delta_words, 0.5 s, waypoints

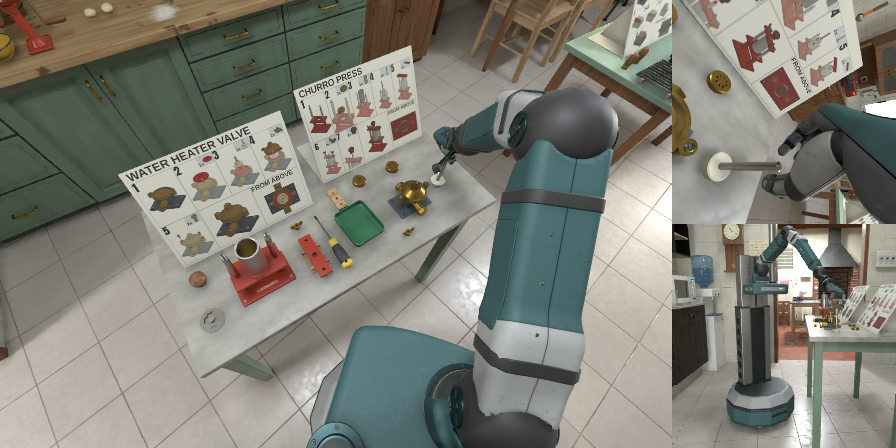R 330 705 642, 39 91 13, -31 0 95, 18, tips 15 24 124, 15 70 125, 7 44 74. Base. Head 19 60. Camera 1643, 0 87 50, 100 0 0

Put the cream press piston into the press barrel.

R right 5 down 11 away 2 tipaway 0 close 1t500502500i500498500m500500500
